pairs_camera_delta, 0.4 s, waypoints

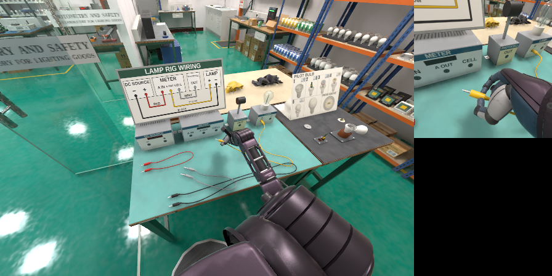R 81 25 735, -55 49 67, 43 -52 73, 2, tips 15 28 90, 17 47 91, 6 37 52, -9 36 47, -18 35 43. Base. Camera 1441, 0 -68 -74

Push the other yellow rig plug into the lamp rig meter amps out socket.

position x=-19 y=-10 z=+2 rotation rx=-10.3 ry=+5.6 rz=+12.0 grip=-2 thumb thumb_x=+2 thumb_y=+9 thumb_z=-4 index index_x=+1 index_y=-10 index_z=-6 middle middle_x=+0 middle_y=+0 middle_z=+0 ring ring_x=+0 ring_y=+0 ring_z=+0 little little_x=+1 little_y=-1 little_z=+1 | base forward=+0 left=+0 turn_left=+0.0
